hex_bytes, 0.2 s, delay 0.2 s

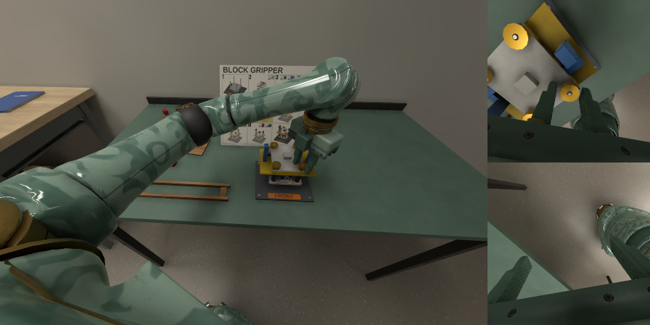R 438 248 -8, 0 100 1, -52 1 -85, 110. L 163 326 310, 0 100 -1, 56 0 -83, 31. Base. Head 29 46. Camera 446, 0 72 70, 100 0 0

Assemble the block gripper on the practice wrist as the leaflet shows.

800800800800800800000802805665800800800B86800800800800800
